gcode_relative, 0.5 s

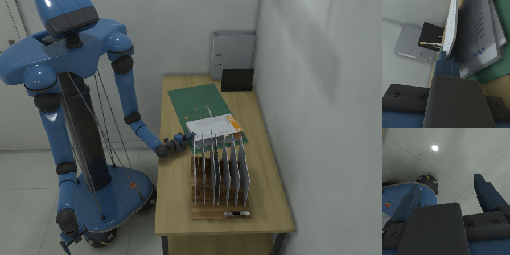R 459 -443 713, 0 0 -100, 0 -100 0, 94. L 442 380 837, 11 99 -5, 15 -7 -99, 2. Base. Camera 1364 -660 2155, -50 55 -67, 74 67 1

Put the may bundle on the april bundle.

T2 G91 G1 X-0.8 Y0.8 Z-4.9 A-1.7 B-2.9 C-0.1 S0.0
